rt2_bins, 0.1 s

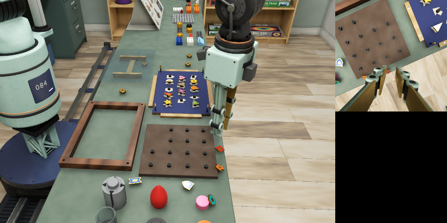R 959 -119 83, -2 1 -100, 18 98 0, 27. Base. Camera 1082 -745 589, -33 73 -60, 91 42 0

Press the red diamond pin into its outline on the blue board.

0 131 125 123 128 128 132 217 128 128 128
